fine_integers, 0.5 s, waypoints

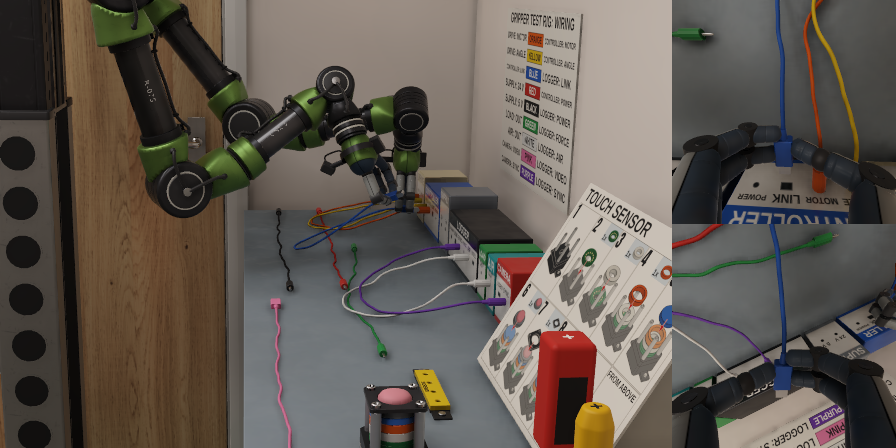R 569 -111 132, 53 19 -83, 16 94 31, 9, tips 0 -16 128, 12 10 130, -12 12 131. L 634 128 54, -4 -8 -100, 13 99 -9, 9, tips 0 14 128, 12 -11 130, -12 -13 131. Base. Camera 301 -1925 527, 9 97 -23, 100 -9 1
56868,-11119,13177,3291,25668,3581,947,0,-1569,12798,1152,1017,13030,-1151,1159,13124,63435,12784,5412,-2071,-30933,1318,902,0,1427,12751,1151,-1095,13026,-1152,-1274,13078,0,0,0

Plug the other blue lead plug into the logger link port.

56877,-11100,13149,3287,25669,3581,0,0,-834,12457,1152,409,12711,-1151,359,12755,65194,12807,4178,-2008,-30800,1292,0,0,820,12451,1152,-439,12677,-1151,-426,12678,-3,-11,-1
